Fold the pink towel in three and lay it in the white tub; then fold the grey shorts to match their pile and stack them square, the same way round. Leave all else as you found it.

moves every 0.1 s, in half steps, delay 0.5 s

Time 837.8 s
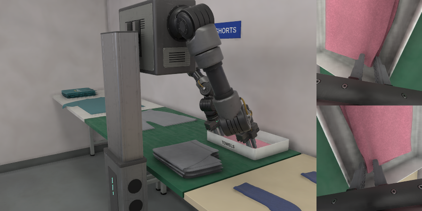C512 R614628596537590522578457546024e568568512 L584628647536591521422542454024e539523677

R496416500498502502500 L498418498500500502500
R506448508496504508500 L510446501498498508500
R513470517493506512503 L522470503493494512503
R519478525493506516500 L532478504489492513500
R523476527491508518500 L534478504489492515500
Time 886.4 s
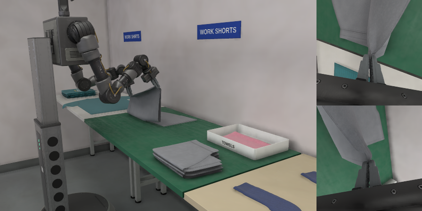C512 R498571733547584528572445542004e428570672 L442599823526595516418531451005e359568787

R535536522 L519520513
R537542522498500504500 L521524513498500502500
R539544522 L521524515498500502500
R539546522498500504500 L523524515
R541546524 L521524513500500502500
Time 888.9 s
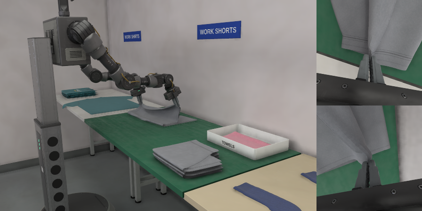C512 R530607752535591521578459546004e448554695 L460618834519598511416522450005e378554801

R490500493 L488502493 B507500500
R486500491 L486500491 B508500500
R483500489 L483500489 B509500500
R481500487 L481498489 B510500500
R479498487 L479500487 B512500500
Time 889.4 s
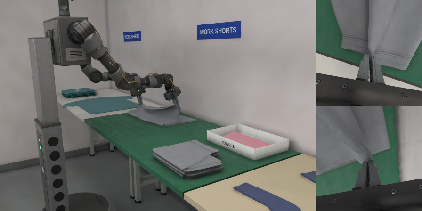C512 R530607752535591521578459546004e448555695 L460618834518598511416521450005e378555801

R477500485 L477502485 B513500500
R477500485 L477502485 B514500500
R475502483 L475502483 B514500500
R473500482 L473498482 B515500500
R471500480 L471498480 B516500500
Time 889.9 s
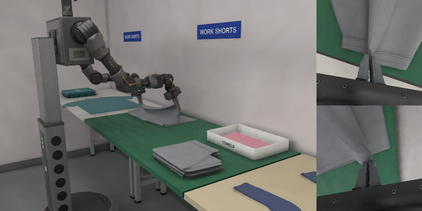C512 R530607752535591521578459546004e448557695 L460618834518598511416521450005e378558801

R469500480 L469500480 B517500500
R471500480 L471502480 B517500500
R469502480 L471500482 B517500500
R469500480 L469500480 B518500500
R469500478 L467498480 B518500500
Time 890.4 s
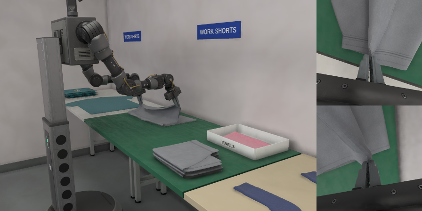C512 R531607752535591521578459546004e449563694 L460618834518598511416521450005e378563802

R471500478 L469500478 B517500500
R471500480 L469500480 B517500500
R469500480 L471500480 B516500500
R471500480 L471500482 B516500500
R473500480 L473500482 B515500500
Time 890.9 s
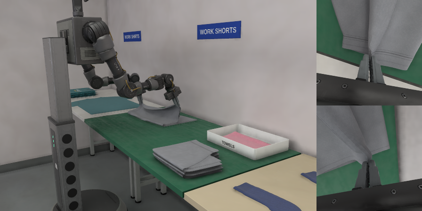C512 R531607752535591521578459546004e449566694 L461618835518598511416521450005e378567802

R475500483 L473500482 B515500500
R477500485 L475500485 B514500500
R477500487 L477500485 B513500500
R479498487 L479500487 B511500500
R481500487 L481500487 B510500500
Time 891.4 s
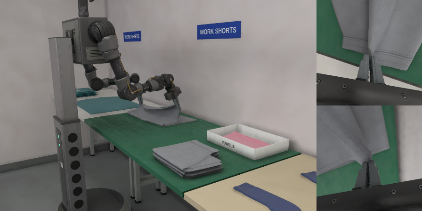C512 R531607752535591521578459546004e451570694 L461618835518598511416521450005e379570803

R483500489 L483498489 B509500500
R486500491 L484500491 B508500500
R488500493 L490500493 B506500501
R490500493 L492500496 B505500501
L494498496 B503500500
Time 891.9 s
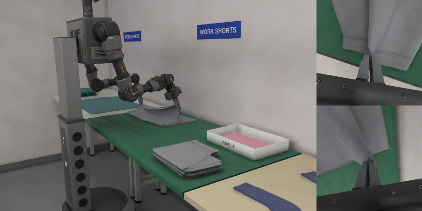C512 R531607752535591521578459546004e452572693 L461618835518598511416521450005e379572803

R496498498 L494500498
R498498498
hold
hold
hold
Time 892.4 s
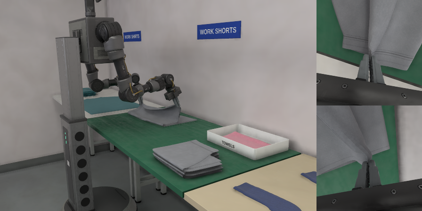C512 R531607753535591521578459547004e452572693 L461618835518598511416521450005e379573803

hold
hold
hold
L500498500
R500498500e502510500 Le502510496
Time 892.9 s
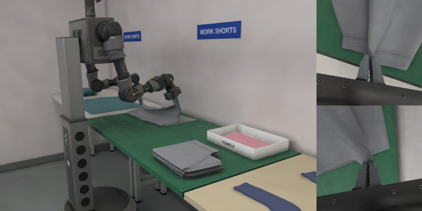C512 R531607752535591521578459546004e452572693 L461618835518598511416521450005e378573803

Re504518502 L500498500e506518492
Re506526502 Le509528490
R500498500e508530504 Le511530489
Re510534505 L500498500e513536487
Re510538507 Le515540487
Re512542507 Le517542487
Re514542509 Le517544489
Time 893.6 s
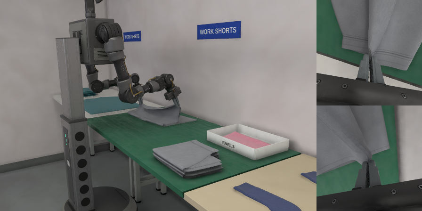C512 R531607752535591521578459546004e452575693 L461618835518598511416521450005e379576802

Re516542509 Le519542491
Re515540511 Le521542491
Re515538511 Le520540493
Re514536509 L500500500e518536495
R500500500e514530509 Le516530495
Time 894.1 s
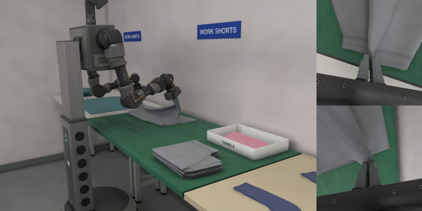C512 R531607752535591521578459546004e455584695 L461618835518598511416521450005e383585799

Re512524507 Le514526497
R500502500
Re506512502 L500502500e506512500
hold
hold
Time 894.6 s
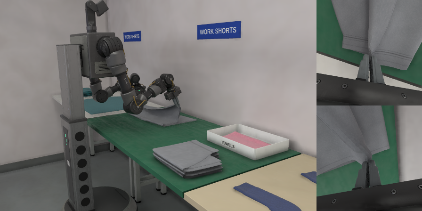C512 R531607752535591521578459546004e458593697 L461618834518598511416521450005e387594797

hold
hold
hold
hold
R508504502498500502500 L502500502
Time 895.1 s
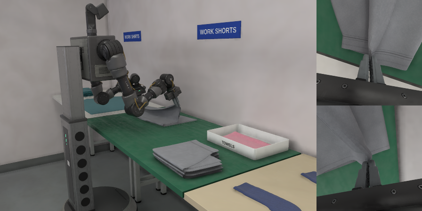C512 R531607753535591521578459546004e460596698 L461618834518598511416521450005e389597796

R516510509496500506500 L506500504498500502500
R523514513496500508500 L510502507498500504500
R525518515493500510500 L514504509498500506500
R529520516493500510500 L514506509498500506500
R529522516493500512500 L514506509496500504500
R531526516493500512500 L514508509496500504500
R531526516491500512500 L516508509498500506500
R531530516491500514500 L517512511498500508500
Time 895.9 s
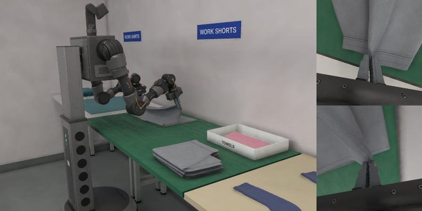C512 R534609754532593519580463547004e463594702 L462619835516598510416519450005e391596798

R531532518491500516500 L517514511496500508500
R531534518491500516500 L519518513494500508500
R529532516491500514500 L519520511496500508500
R525532511491500512500 L517522511496500508500
R520532509491500512500 L514522509496500508500
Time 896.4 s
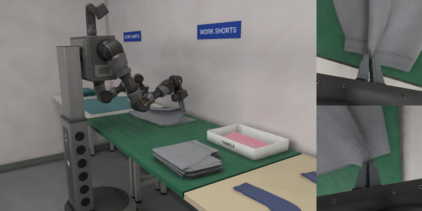C512 R541615758522597513583474550004e471589709 L466621837512599507415514449005e396594801

R516530509493502510500 L512520509496500506500
R514528507493502510500 L510520507498500506500
R512526507496500508500 L508520506
R510522505496500508500 L506518504498500504500
R506518502496500506500 L504516504
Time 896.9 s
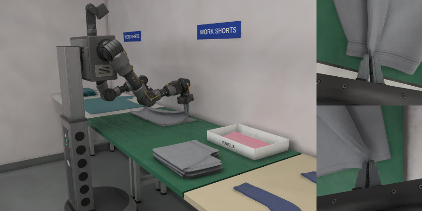C512 R548624762510599506585488551004e480582716 L470626840505600503414506449005e402591805

R504516500496500506500 L504514504498500504500
hold
hold
R500500500 L500500500
hold
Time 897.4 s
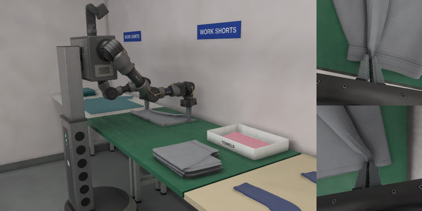C512 R551630763502600501586498551004e486576720 L472630841501600500414501449005e404590808

hold
hold
R504504498 L500502500
R506508496500500500515 L500506500502502500515
R506508494500500500506 L502506500502502500505
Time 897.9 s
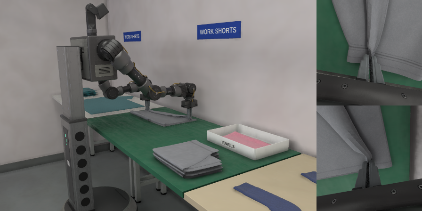C512 R551632764500600500586500551004e487575720 L473632842500600500414500449005e404589809

R506504498500500500508 L504504502500500500512
R506500502500500498500 L506502502500500500500
R510498505502500494500 L508500504500500500508
R512498507507500486500 L512500507
R517498511513500479500 L517500511
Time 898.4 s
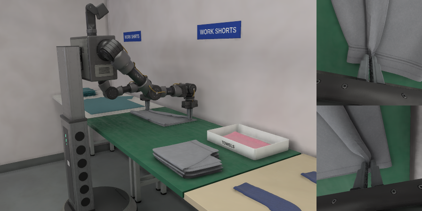C512 R552633763500600500586500551014e487575720 L473633842500600500414500449010e404589809

R519496513518500473500 L521500513
R523496513518500471500 L523500513
R523496513518500469500 L523500513
R523496513520500469500 L525500515
R523494513520500471500 L525498515
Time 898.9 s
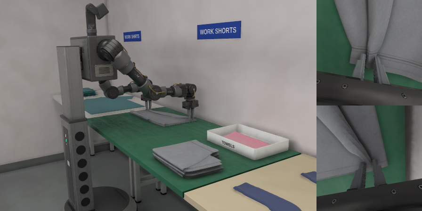C512 R555633764508600504586491551016e486577719 L475633843500600500414500449018e406588811

R523494513518500471500 L525498515
R521494513515500475500 L523498513
R519494513513500477500e480516491 L523496513
R517490511511500483500 L521492511
R511484511507500488506 L518484509500500498504
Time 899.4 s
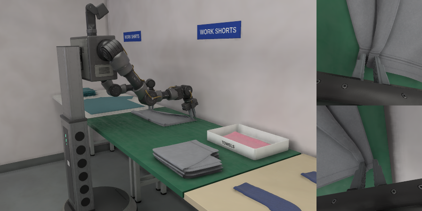C512 R560632768532593519580463547016e479584713 L481633847500600500414500449018e411584815

R504468508502500496500 L510468501502500496500
R492454506498500504508 L504452492504500492506
R480450503494500508500 L497450484504500492500
R468456502493500512500 L489454477504500494503
R458460504491500514500 L486458471504500494500
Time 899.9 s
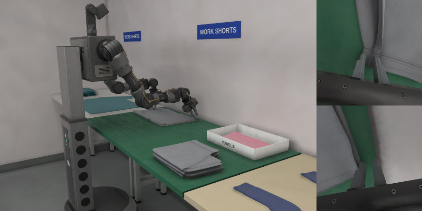C512 R565629770547584528572446543016e475587711 L486631849500600500414500449018e416580818

R450460505491500516505 L486458465504500494503
R444458507491500516500 L484460459504500492500
R440460507491500518500 L485460453504500492500
R435462510489500517500 L483466449504500492500
R433466512489500515500 L485470447504500492500
